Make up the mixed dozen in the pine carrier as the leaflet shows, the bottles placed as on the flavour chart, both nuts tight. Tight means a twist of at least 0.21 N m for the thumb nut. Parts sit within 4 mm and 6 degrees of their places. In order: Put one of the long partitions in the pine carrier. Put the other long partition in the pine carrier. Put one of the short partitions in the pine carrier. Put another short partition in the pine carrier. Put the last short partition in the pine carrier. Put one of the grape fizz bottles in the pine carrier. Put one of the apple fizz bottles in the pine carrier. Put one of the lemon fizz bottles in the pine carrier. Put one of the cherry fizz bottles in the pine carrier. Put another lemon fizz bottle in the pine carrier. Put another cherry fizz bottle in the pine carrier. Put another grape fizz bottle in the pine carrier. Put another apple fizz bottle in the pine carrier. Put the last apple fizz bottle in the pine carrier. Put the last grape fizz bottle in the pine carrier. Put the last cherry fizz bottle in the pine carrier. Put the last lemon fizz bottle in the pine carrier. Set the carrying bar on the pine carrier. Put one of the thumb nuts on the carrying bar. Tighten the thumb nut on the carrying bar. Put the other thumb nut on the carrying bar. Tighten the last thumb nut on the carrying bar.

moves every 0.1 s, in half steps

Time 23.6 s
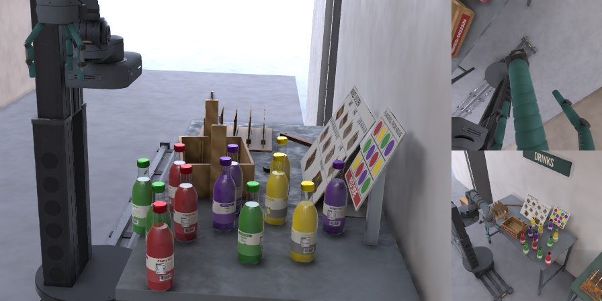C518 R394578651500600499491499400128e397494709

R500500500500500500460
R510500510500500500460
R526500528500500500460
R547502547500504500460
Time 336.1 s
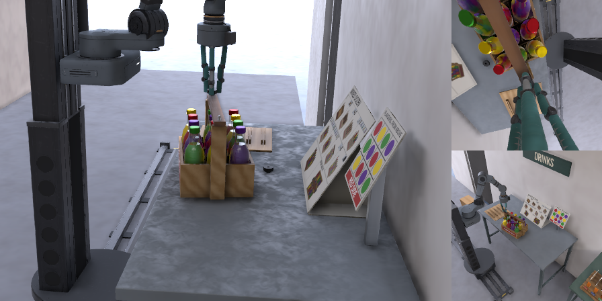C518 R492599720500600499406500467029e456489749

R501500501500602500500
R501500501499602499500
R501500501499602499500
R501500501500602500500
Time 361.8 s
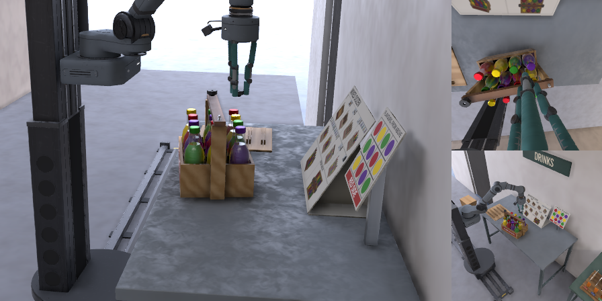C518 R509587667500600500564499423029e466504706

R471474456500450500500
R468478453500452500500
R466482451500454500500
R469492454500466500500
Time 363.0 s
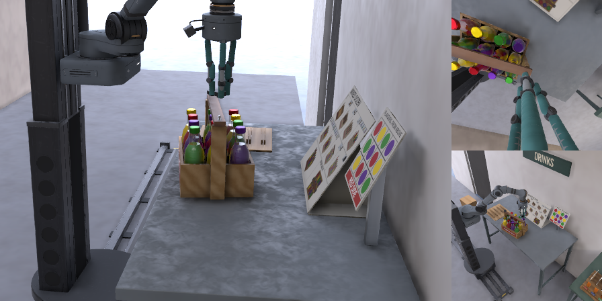C518 R497585650500600500592500460029e459507695

hold
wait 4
R500516500
R500532500
R501542499
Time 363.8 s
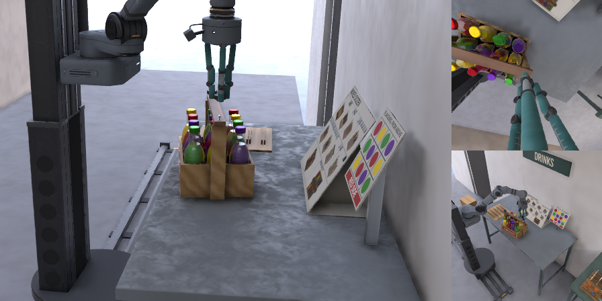C518 R497589650500600500592500460029e460508695

R500544497
R500534497
R499520499
R500508500
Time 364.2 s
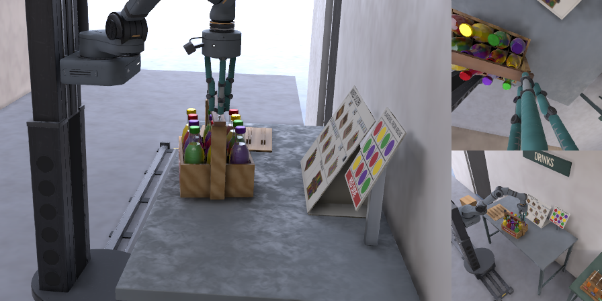C518 R498596649500600500592500460029e461509693

hold
hold
R500500500
R500506500
R500510500
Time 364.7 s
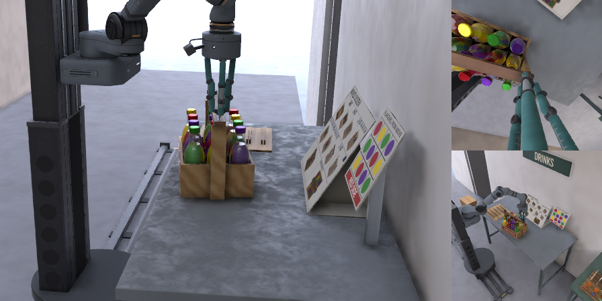C518 R498596649500600500592500460029e461509693

R500510500
R500510500
R500510500
R500506500
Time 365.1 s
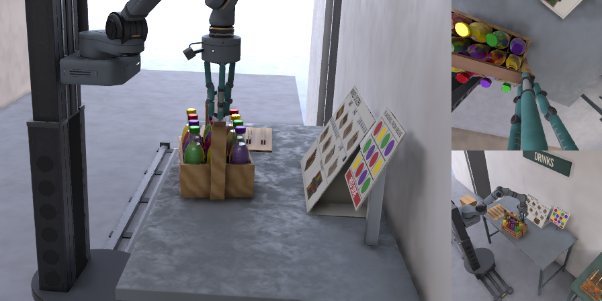C518 R498599649500600500592500460029e461510693

hold
hold
R501502499500526500500
R501504499500554500500
R501504499500576500500
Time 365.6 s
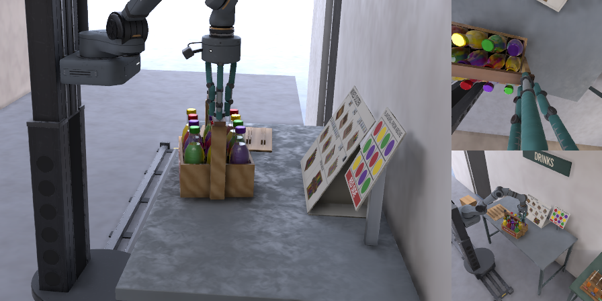C518 R497599649500600500582500442029e461510693

R501504499500592500500
R501504499500600500500
R501504499500602500500
R501504499501602501500
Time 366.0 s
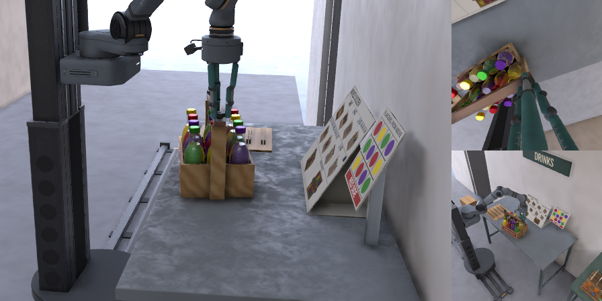C518 R498599649501600500522499402029e463510695

R500504500501604501500
R500504500500604500500
R500504500500602500500e512510511
R500504500501604501500
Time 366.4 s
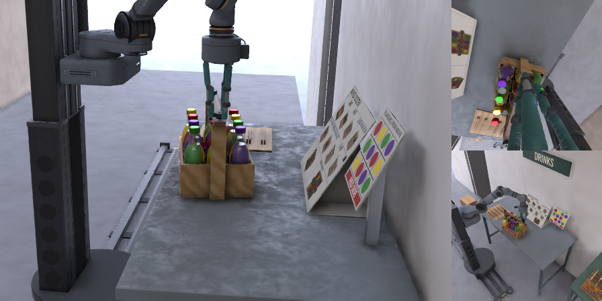C518 R498599649501600500447500415029e465511696

R500504500501604501500
R500504500501604501500
R500504500501604501500
R500504500501604501500
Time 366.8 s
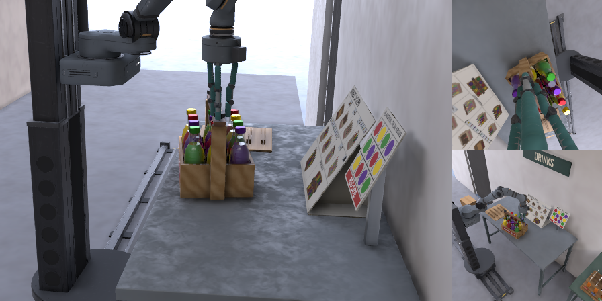C518 R498599649500600500402500478029e466513698

R500504500501604501500
R500504500501604501500
R501504501501604501500
R501504501501604501500
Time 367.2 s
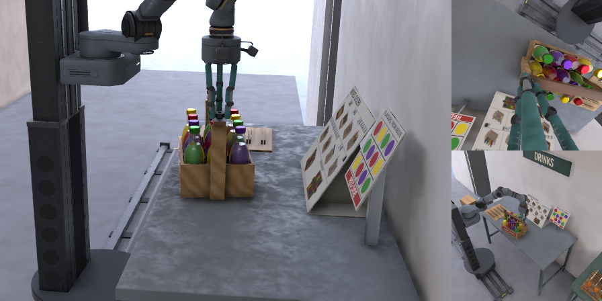C518 R498599649501600500416501554029e467515699

R501504501501604501500
R501504501501602501500
R501504501501604501500
R501504501501604501500
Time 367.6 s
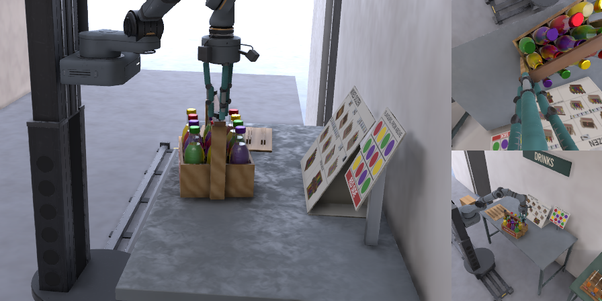C518 R497599649500600500479501598029e468518700

R501504501501604501500
R501504501501602501500
R501504501501598501500
R501504501501582501500
